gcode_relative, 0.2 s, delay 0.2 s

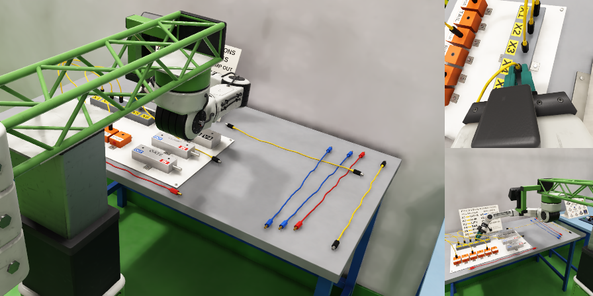R 746 498 906, -29 66 -70, 92 40 0, 15. Base. Camera -639 -631 1813, 76 39 -53, 50 -86 8

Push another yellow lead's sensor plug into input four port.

G91 G1 X0.0 Y0.0 Z0.0 A0.0 B0.0 C0.0 S24.9
